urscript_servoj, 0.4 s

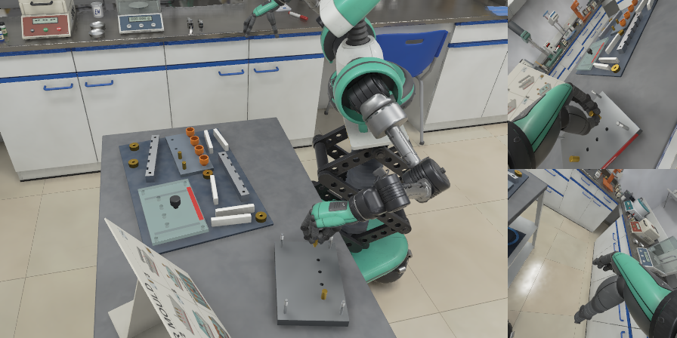R joints 15 79 39 137 86 -99 40, 390 -308 207, 0 0 -100, 100 0 0, 96, tips 15 -12 123, 21 106 124, 4 106 125, -13 107 122, -28 104 102. L joints -33 44 88 96 97 -91 -53, 244 644 84, 17 2 -99, -96 25 -16, 1, tips 15 -39 124, 23 -52 125, 6 -58 126, -9 -40 59, -20 -38 56. Torso joints 161. Base. Camera 398 1369 844, 0 -79 -61, -100 -2 3
servoj([0.2655, 1.3831, 0.6775, 2.3948, 1.5051, -1.7195, 0.7059]) # right
rq_move(0) # right
set_thumb([0.015, -0.012, 0.123]) # right
set_index([0.021, 0.106, 0.124]) # right
set_middle([0.004, 0.106, 0.125]) # right
set_ring([-0.013, 0.107, 0.122]) # right
set_little([-0.028, 0.104, 0.102]) # right
servoj([-0.5773, 0.7720, 1.5395, 1.6682, 1.6923, -1.5959, -0.9165]) # left
rq_move(252) # left
set_thumb([0.015, -0.039, 0.124]) # left
set_index([0.023, -0.052, 0.125]) # left
set_middle([0.006, -0.058, 0.126]) # left
set_ring([-0.009, -0.040, 0.059]) # left
set_little([-0.020, -0.038, 0.056]) # left
set_torso([0.161])
set_base([0.000, 0.000, 0.0000])

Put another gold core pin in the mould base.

servoj([-0.5716, 0.7540, 1.5219, 1.6197, 1.6776, -1.5908, -0.9893]) # left
rq_move(255) # left
set_thumb([0.017, -0.051, 0.120]) # left
set_index([0.022, -0.047, 0.123]) # left
set_middle([0.006, -0.050, 0.122]) # left
set_ring([-0.010, -0.040, 0.059]) # left
set_little([-0.019, -0.038, 0.057]) # left
